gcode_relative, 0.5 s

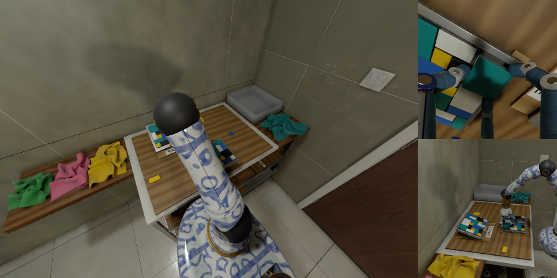R 472 -58 62, -3 -8 -100, 100 2 -3, 58, tips 0 -34 147, 34 21 147, -31 18 147. Base. Head -30 48. Camera 9 112 710, 58 -34 -74, -50 -87 0

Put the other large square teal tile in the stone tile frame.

G91 G1 X-2.2 Y-2.1 Z-13.0 A-0.3 B0.5 C0.0 S43.1
